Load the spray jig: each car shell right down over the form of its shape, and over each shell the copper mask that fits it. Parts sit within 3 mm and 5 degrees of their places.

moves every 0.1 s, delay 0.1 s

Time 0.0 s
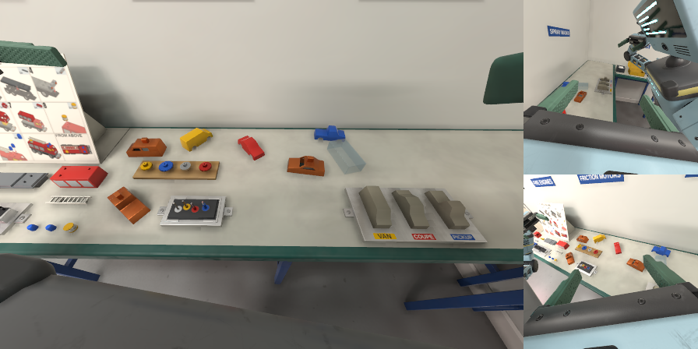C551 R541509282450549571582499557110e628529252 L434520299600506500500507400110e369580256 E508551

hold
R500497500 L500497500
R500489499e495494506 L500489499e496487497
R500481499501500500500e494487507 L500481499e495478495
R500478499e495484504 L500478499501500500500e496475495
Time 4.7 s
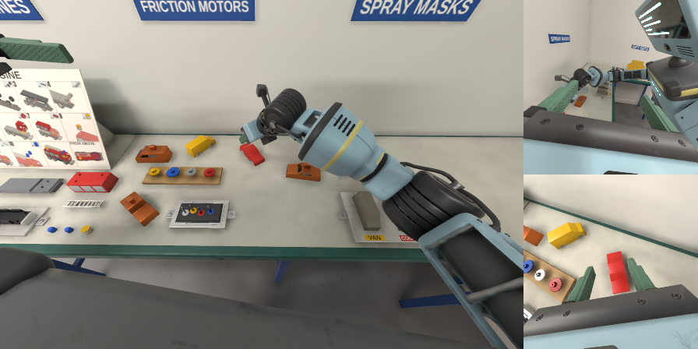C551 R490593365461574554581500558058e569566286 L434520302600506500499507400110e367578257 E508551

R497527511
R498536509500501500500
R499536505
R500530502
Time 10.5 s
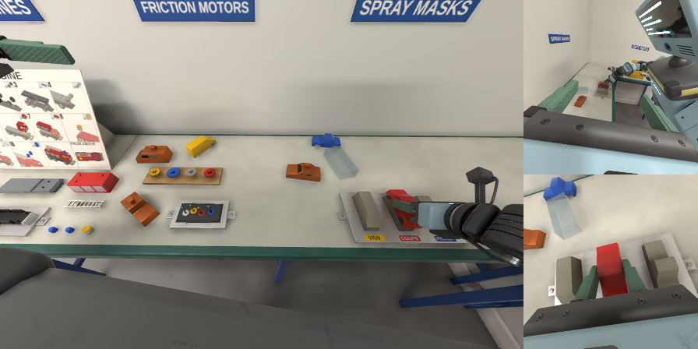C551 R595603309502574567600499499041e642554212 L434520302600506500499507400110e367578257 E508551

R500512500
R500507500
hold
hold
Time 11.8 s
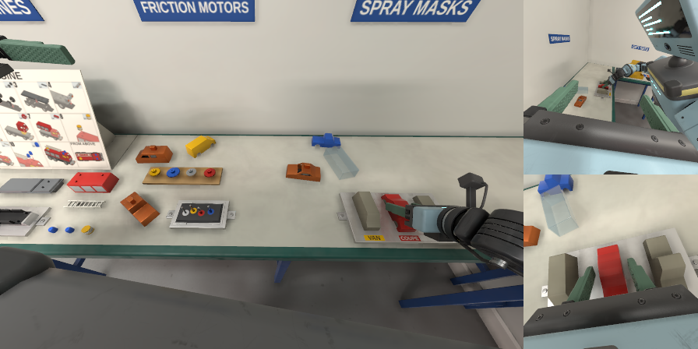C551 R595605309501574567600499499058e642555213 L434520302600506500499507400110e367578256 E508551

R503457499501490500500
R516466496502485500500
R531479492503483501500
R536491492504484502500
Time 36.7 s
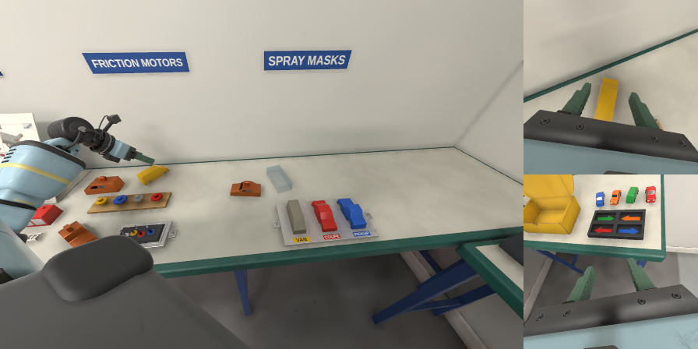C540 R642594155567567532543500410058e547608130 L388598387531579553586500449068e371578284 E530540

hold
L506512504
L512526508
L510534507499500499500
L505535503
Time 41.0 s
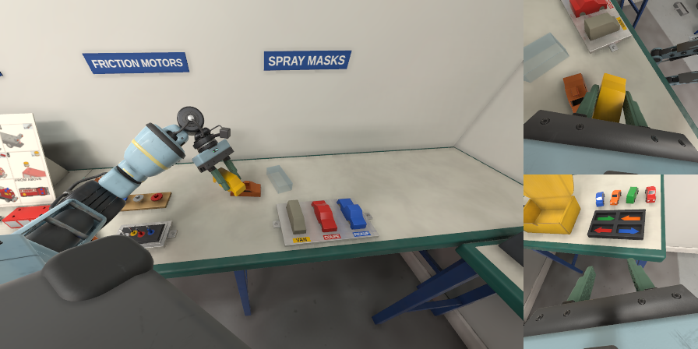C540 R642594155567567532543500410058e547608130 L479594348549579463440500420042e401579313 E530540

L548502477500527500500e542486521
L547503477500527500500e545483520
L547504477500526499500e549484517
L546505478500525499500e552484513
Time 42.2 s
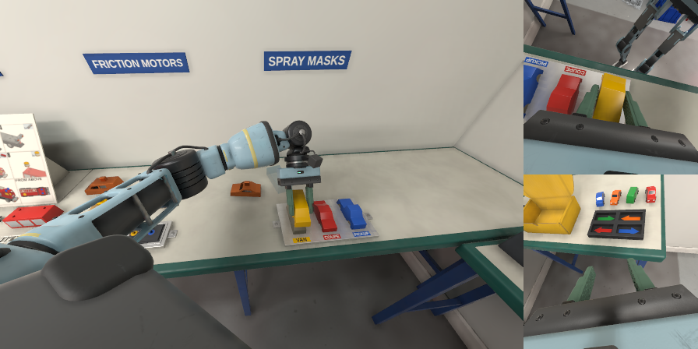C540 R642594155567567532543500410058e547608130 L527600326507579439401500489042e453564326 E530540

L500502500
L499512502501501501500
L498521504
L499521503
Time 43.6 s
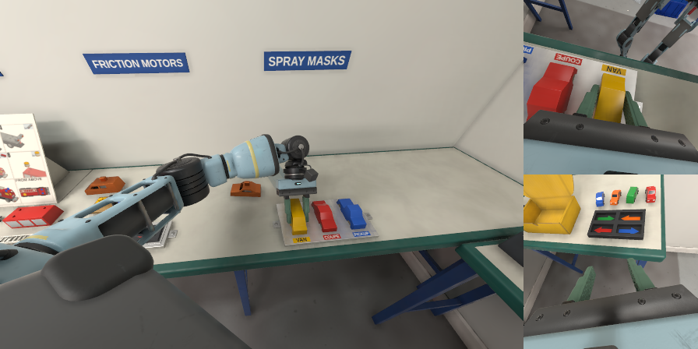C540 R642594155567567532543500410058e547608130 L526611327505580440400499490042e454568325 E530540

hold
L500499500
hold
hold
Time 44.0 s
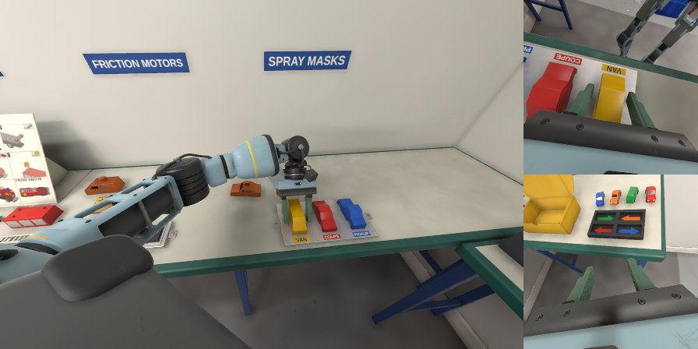C540 R642594155567567532543500410058e547608130 L526611327505580440400499490058e454569325 E530540

hold
L500488500500500500505
L500475500500499500500
L499463502499491500500
L496460505499482500500
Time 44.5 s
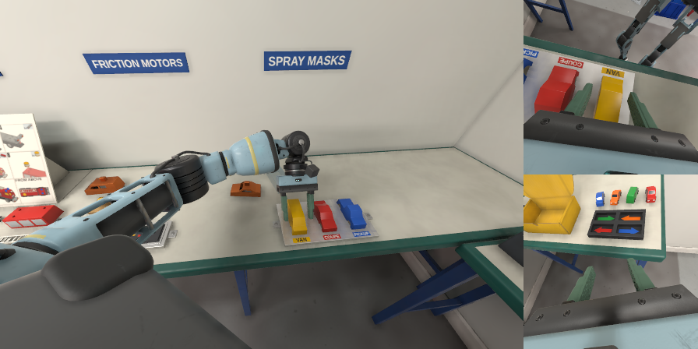C540 R642594155567567532543500410058e547608130 L526606327506580440401499490063e453566325 E530540

L485468514498475500500
L474481522498471499500
L467492528498469499500
L465498530498469499500
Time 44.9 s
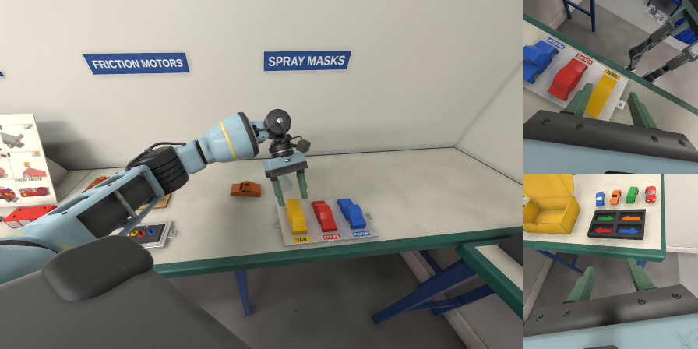C540 R642594155567567532543500410058e547608130 L520593333527578444410500456063e437563328 E530540

L465501531498470499500
L465502531499470499500
L464503532499470499500
L463504532499470498500e452493483
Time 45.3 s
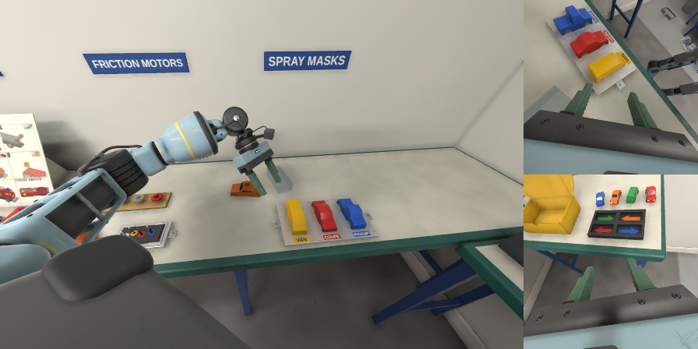C540 R642594155567567532543500410058e547608130 L505593346551577461439500420063e413564324 E530540

L463505532500470498500
L464506532500471499500
L468508527500477499500
L474508521500485499500
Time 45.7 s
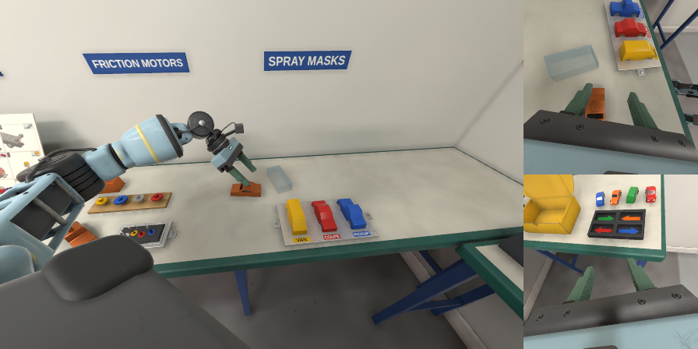C540 R642594155567567532543500410058e547608130 L489595360565575487481500402063e394561316 E530540

L486505512500493500500
L496502504
L500501501500500500500
hold
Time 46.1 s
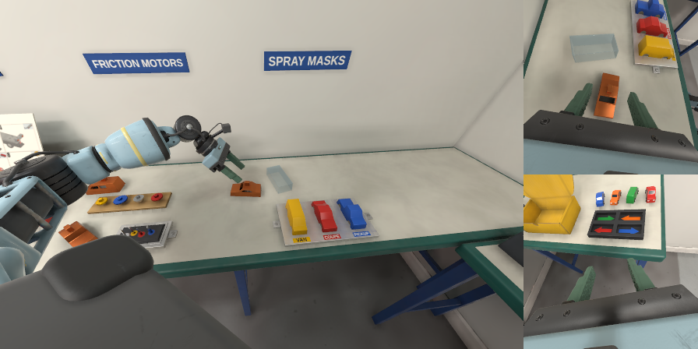C540 R642594155567567532543500410058e547608130 L481597366567574496495500400063e389560313 E530540

L502502499
L509511498
L514523498
L512531498
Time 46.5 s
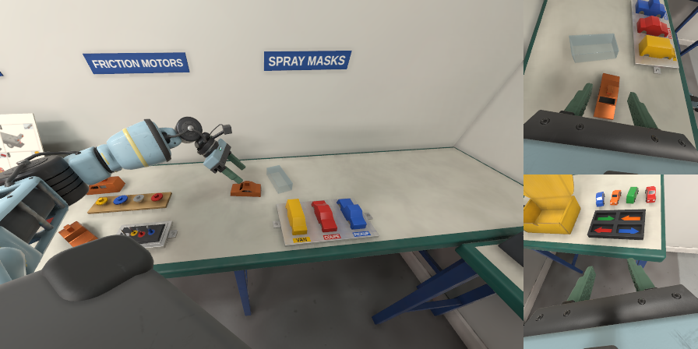C540 R642594155567567532543500410058e547608130 L483599366567574496495500400063e390561313 E530540

L506533499500499500500
L502528500
L500520500
L500510500
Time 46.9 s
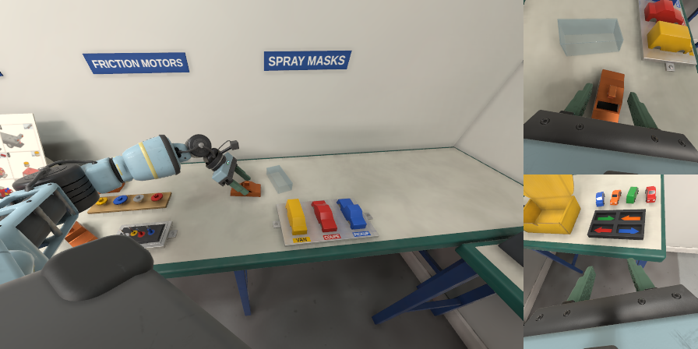C540 R642594155567567532543500410058e547608130 L486613365567574497495500400063e393567314 E530540

hold
hold
L500499500500500500480
hold
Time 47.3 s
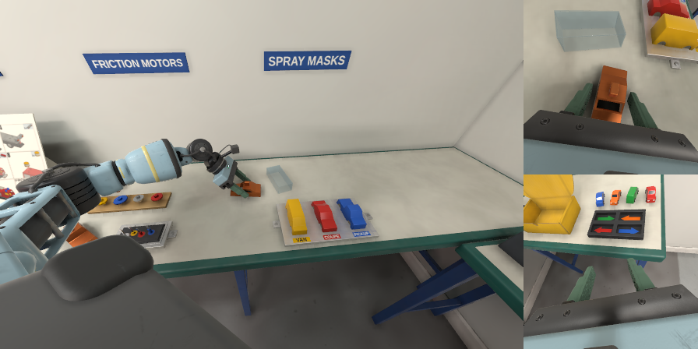C540 R642594155567567532543500410058e547608130 L486615365567574497495500400063e393567314 E530540

hold
L500500500
hold
L500500500500500500494
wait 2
L500490500
L500479500
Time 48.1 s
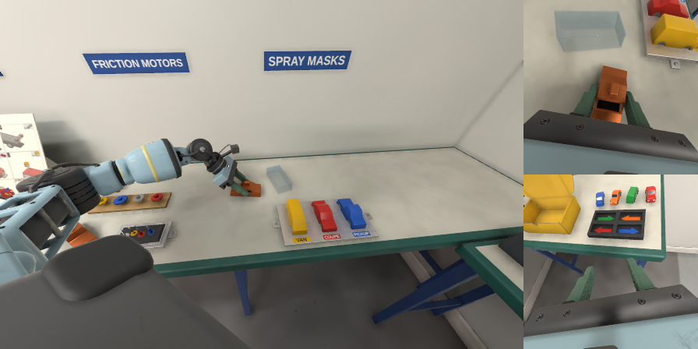C540 R642594155567567532543500410058e547608130 L486615365567574497495500400047e393567314 E530540

L500465501500496500500
L502458500500491500500
L509459498500484500500
L517466494500478500500
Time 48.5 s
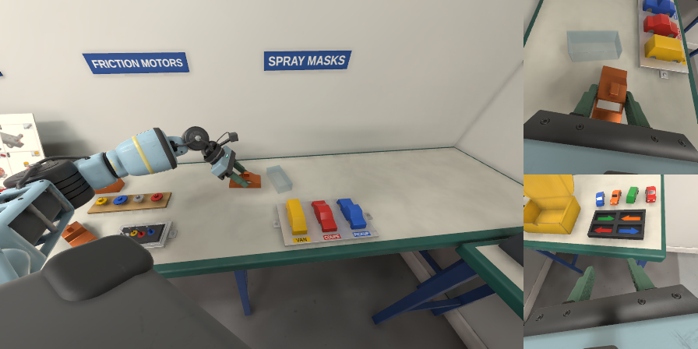C540 R642594155567567532543500410058e547608130 L487602366567575501502500400047e391563313 E530540

L525478490500475500500
L531491486499475499500
L534500484499475499500
L535501484499474500500
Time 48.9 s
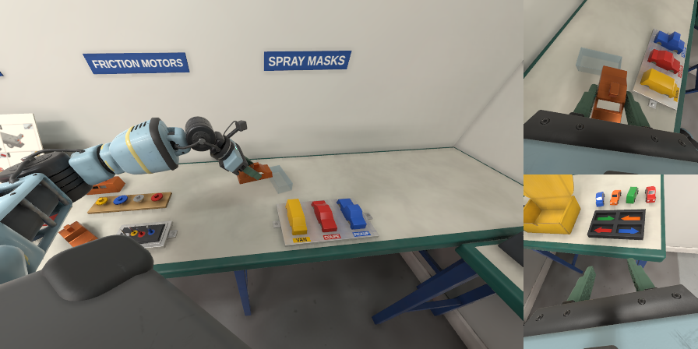C540 R642594155567567532543500410058e547608130 L497592362562575525537500407047e393560315 E530540

L536501484499472500500
L538502484500471500500
L538503483500470500500
L538503483499469499500
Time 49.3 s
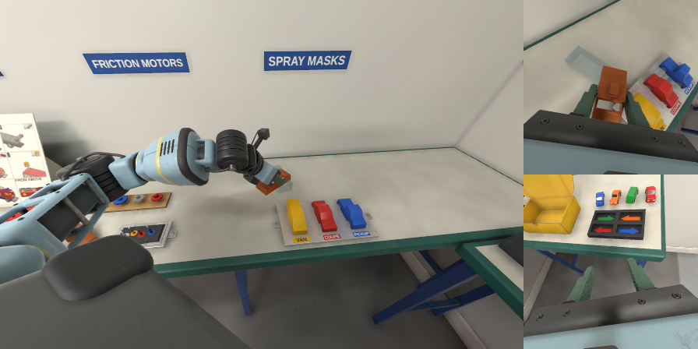C540 R642594155567567532543500410058e547608130 L512593355547575547571500429047e410566322 E530540

L538504482499469499500e576511506
L538505481499470500500e577497503
L538505480499470501500e576484499
L537506479499470501500e575477492
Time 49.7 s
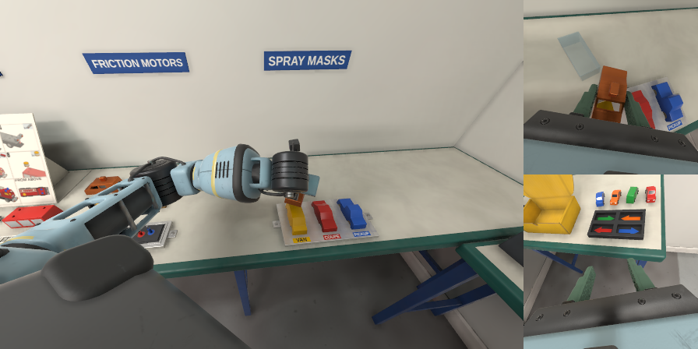C540 R642594155567567532543500410058e547608130 L529594346522575563595499468047e442570326 E530540

L536507479500473500500e568476486
L531508481500481500500e554479485
L524507486500489500500e537484487
L512504493e517491493
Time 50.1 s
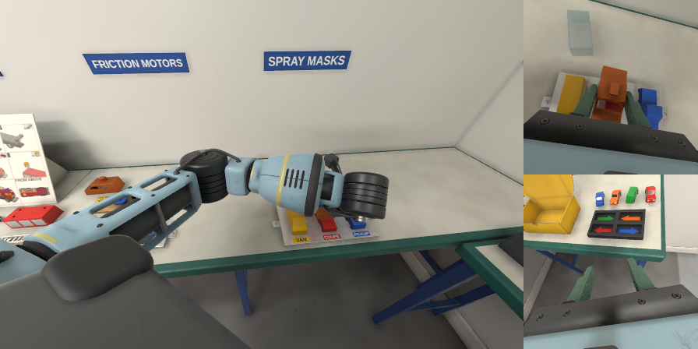C540 R642594155567567532543500410058e547608130 L544597338496574567600500506047e471560321 E530540

hold
hold
hold
L500513502500499501500e502497500
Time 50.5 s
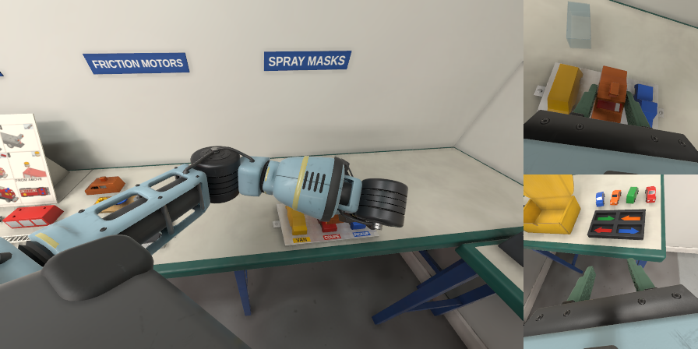C540 R642594155567567532543500410058e547608130 L548598336493574567600500510047e476558319 E530540

L499525503501499502500e504494499
L499524502e504495499
L500518500e502499499
L500515499
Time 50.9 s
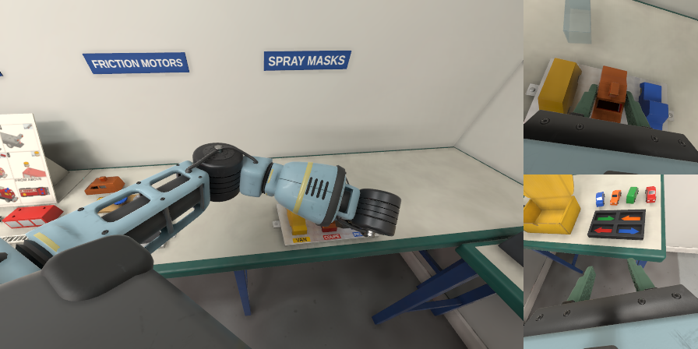C540 R642594155567567532543500410058e547608130 L547605337492573568599501511047e477556319 E530540

L500511500
L500507500
hold
hold
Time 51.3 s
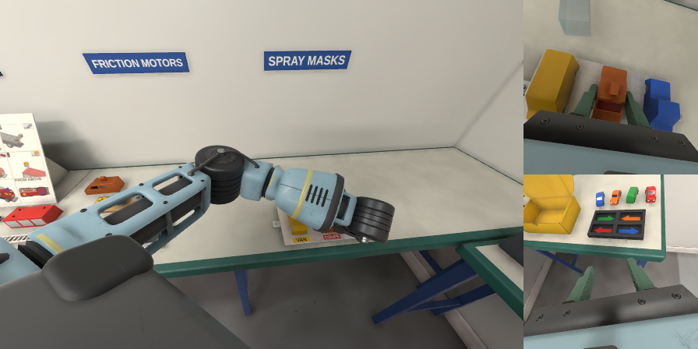C540 R642594155567567532543500410058e547608130 L547610338492573568599501511047e477558319 E530540

L500501499500500500516
hold
hold
hold
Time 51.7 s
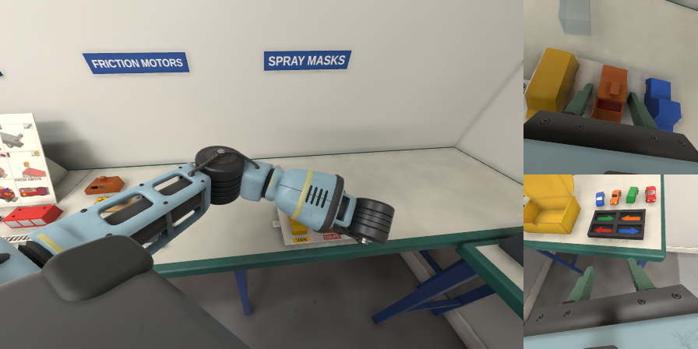C540 R642594155567567532543500410058e547608130 L547611337492573568599501511063e477558318 E530540

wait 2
L500488501
L499474501e501480503
L496461501500498500500e500467504
L489456502499495500500e496461505
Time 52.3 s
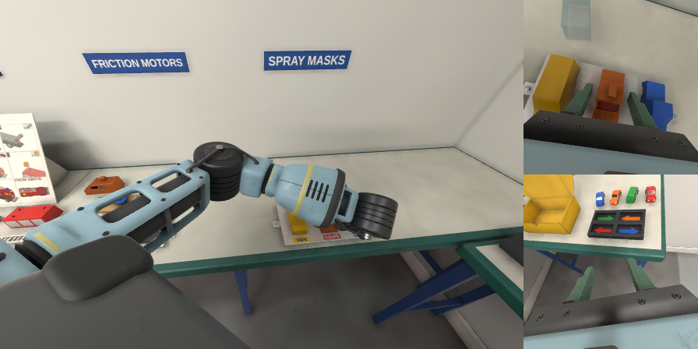C540 R642594155567567532543500410058e547608130 L547605337492573568599501511063e477554319 E530540

L472467505499492500500e483460509
L455484508499489501500e473462511
L446494510499488501500e466465511
L444499510499487500500e465474510
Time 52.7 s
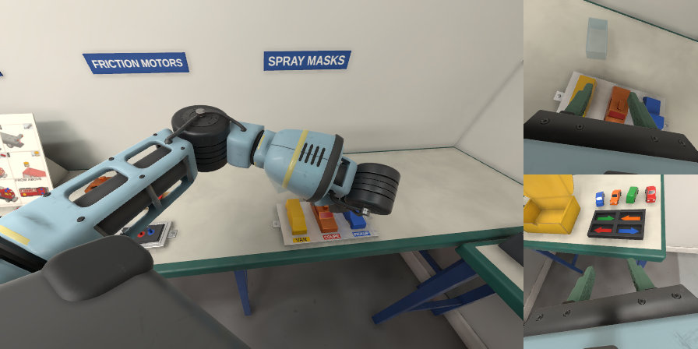C540 R642594155567567532543500410058e547608130 L536591339485574566598501522063e470537323 E530540

Re499499500 L444501509499486500500e462484509
L444502509499486500500e462485507
L444501509499487500500e462487505
L445500509499487500500
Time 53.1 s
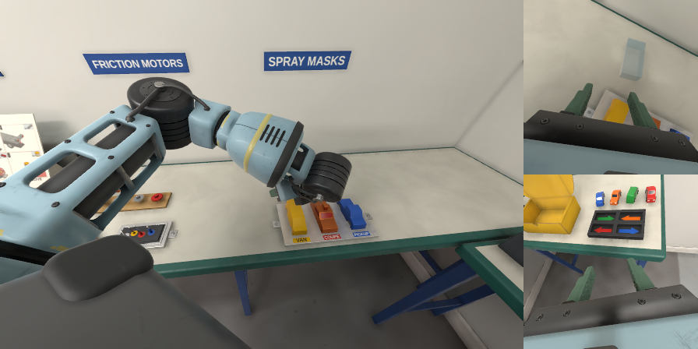C540 R642594155567567532543500410058e547608130 L512591344473574561592500540063e454528326 E530540

L445500509499486500500
L445500510499486500500
L446500510499487500500e455501499
L446500509500487501500e456499496
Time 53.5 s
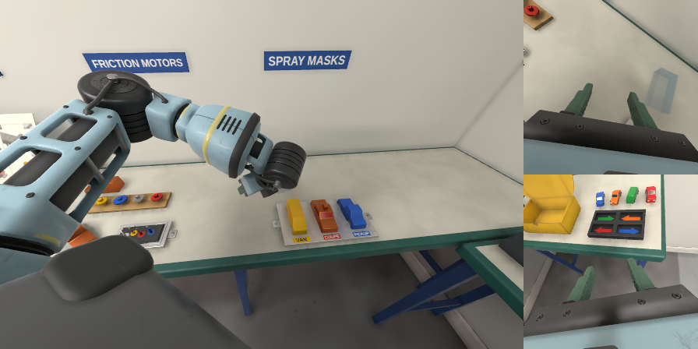C540 R642594155567567532543500410058e547608130 L487591348462575553582500558063e435527328 E530540

L446500509500487500500e456501493
L446501508499487500500
L446499509500487500500
L446500509500487500500
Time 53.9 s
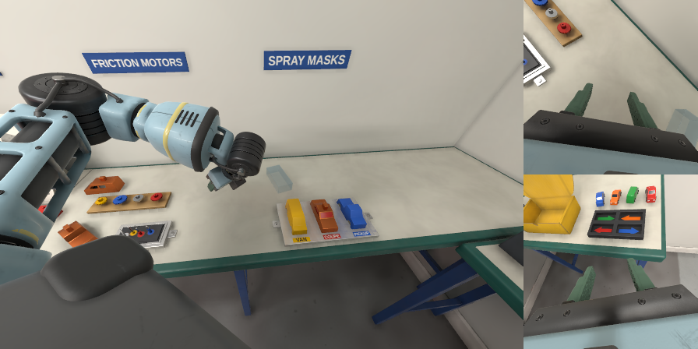C540 R642594155567567532543500410058e547608130 L463591351453576544569501572063e415528325 E530540

L446500509500487500500e457506483
L446500509500487500500e462507482
L447500509500487500500e462507480
L447500509500487500500e464512479
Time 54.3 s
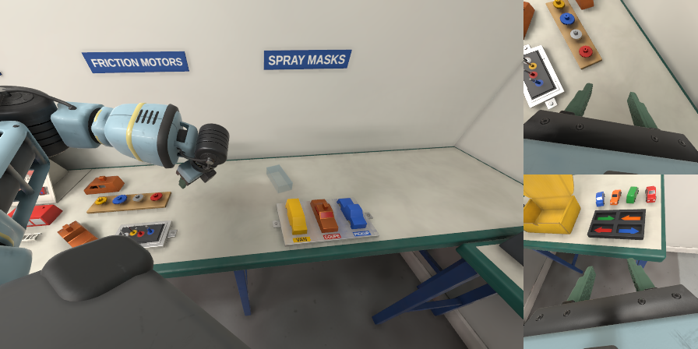C540 R642594155567567532543500410058e547608130 L439591355445577534553500585063e396531318 E530540

L446500509500487500500
L446500509500487500500
L447500510500487500500
L447500509500487500500
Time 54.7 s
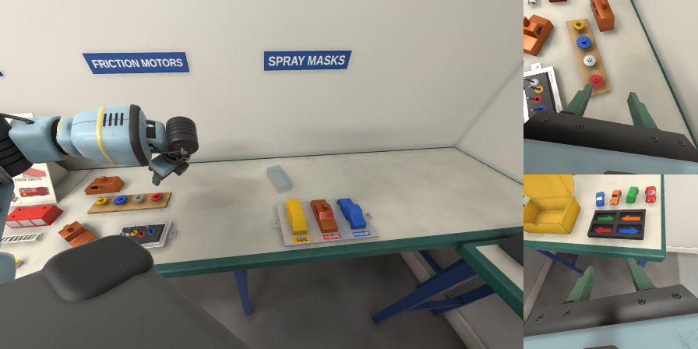C540 R642594155567567532543500410058e547608130 L416592359441577522536500593063e382537308 E530540

L447500509500487500500
L447501509500487500500
L447501509501487500500
L448502509501488500500
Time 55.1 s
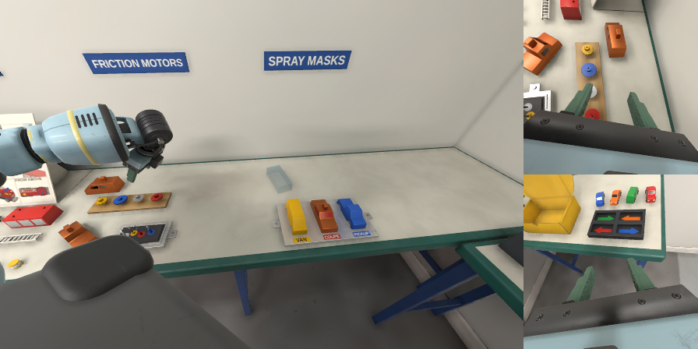C540 R642594155567567532543500410058e547608130 L392592362438578509516501599063e374542300 E530540

L447503509500488500500
L448504509500488499500
L448505510501488500500
L449507509501490500500
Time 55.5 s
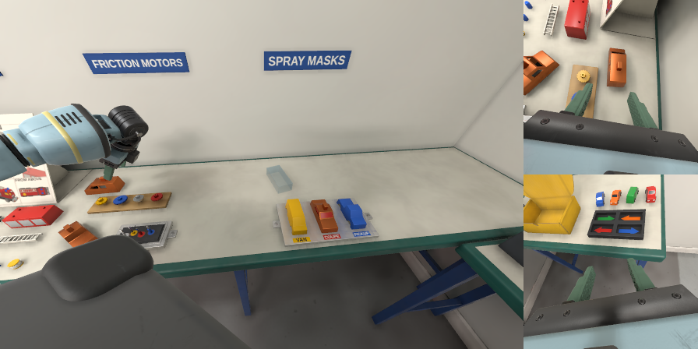C540 R642594155567567532543500410058e547608130 L369594366438579498497501600063e371544297 E530540

L456508508501494500500
L467508507500497500500
L482505505
hold
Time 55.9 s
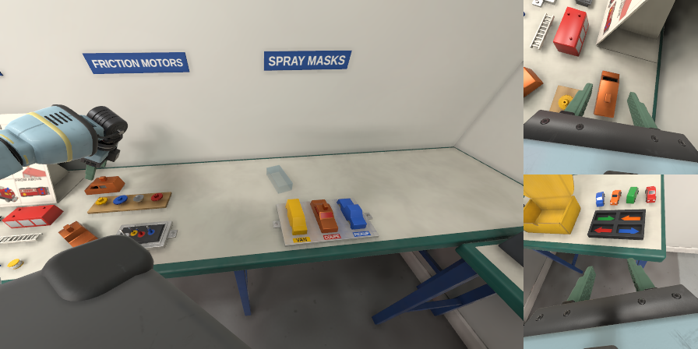C540 R642594155567567532543500410058e547608130 L350597369440579491486501599063e371544297 E530540

hold
hold
L493510497
L486521493500499500500
